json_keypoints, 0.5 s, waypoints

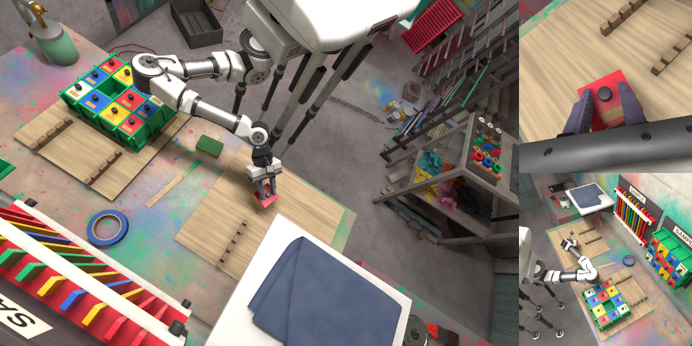R 442 406 975, 15 71 -69, 98 -19 1, 34. Base. Camera 748 466 1753, -38 -16 -91, -78 59 22
{"arm": {"points": [424.7, 320.9, 1058.0, 415.7, 410.9, 974.6, 468.8, 400.3, 975.1]}, "base": [0.0, 0.0, 0.000]}

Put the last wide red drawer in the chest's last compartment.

{"arm": {"points": [421.2, 355.2, 1089.9, 416.1, 415.8, 982.9, 466.6, 396.3, 983.2]}, "base": [0.1, 0.0, 0.000]}
